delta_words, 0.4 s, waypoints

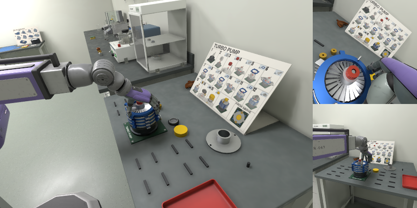R -95 393 566, -4 100 5, 95 3 30, 93, tips 15 -7 123, 22 105 118, 3 107 122, -12 98 120, -28 96 101. Base. Camera 516, -6 54 84, 99 11 0

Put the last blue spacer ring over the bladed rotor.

R down 3 tipaway 0 close 10t503549496i493466504m508481502r500500500l500500500 B500500500
